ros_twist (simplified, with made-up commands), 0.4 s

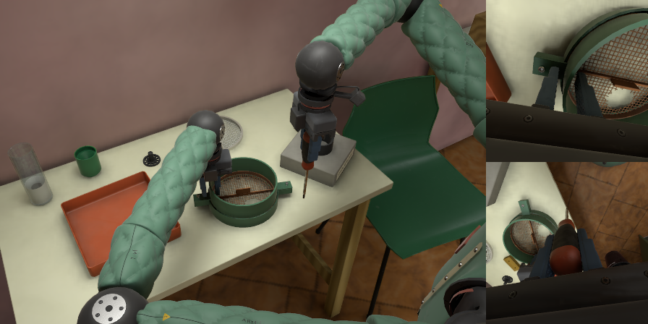R 508 -11 286, 0 0 -100, -80 60 0, 28. L 751 45 58, 0 0 -100, -69 -72 0, 24. Camera 190 665 940, 43 -59 -68, -81 -59 -1

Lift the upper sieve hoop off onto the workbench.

right_twist: {linear: {x: 0.000, y: 0.000, z: 0.000}, angular: {x: 0.00, y: 0.00, z: 0.00}}
right_gripper: {position: 0.000}
left_twist: {linear: {x: 0.001, y: -0.001, z: 0.001}, angular: {x: 0.00, y: 0.00, z: 0.00}}
left_gripper: {position: 0.000}
